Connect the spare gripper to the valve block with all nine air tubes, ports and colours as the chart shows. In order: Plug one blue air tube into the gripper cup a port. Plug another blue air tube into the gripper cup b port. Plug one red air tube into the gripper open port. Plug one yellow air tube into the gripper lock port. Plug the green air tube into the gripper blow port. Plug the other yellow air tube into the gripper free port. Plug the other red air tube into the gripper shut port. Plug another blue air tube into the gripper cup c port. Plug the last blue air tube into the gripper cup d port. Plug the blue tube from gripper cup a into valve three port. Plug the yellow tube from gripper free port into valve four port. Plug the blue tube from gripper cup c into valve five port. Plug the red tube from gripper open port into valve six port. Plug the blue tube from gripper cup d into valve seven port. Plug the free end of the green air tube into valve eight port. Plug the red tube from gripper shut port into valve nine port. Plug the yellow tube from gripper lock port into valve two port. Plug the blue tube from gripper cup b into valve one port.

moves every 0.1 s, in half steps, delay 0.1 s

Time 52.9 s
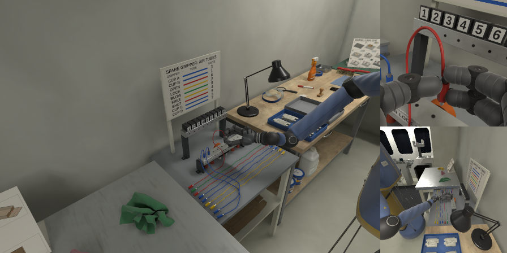C533 R529695512410511542541491591002t500487659i515509660m485513660e691635509

R441532466e452554470
R450532469499502504500e465536478
R461524477500502502500e476522486
R472520483
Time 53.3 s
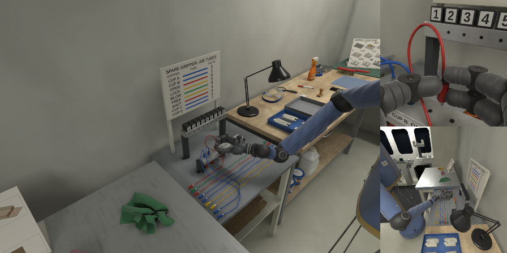C533 R517701506411506544544497590002t500487659i515509660m485513660e679645503

R485510491
hold
hold
hold
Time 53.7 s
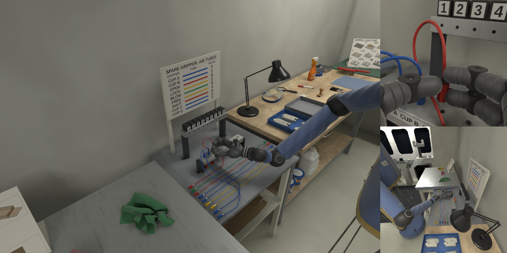C533 R514703505411505545545497589002t500487659i515509660m485513660e677647502

R500504498
R500506500500500498500
R502508500
R502508500
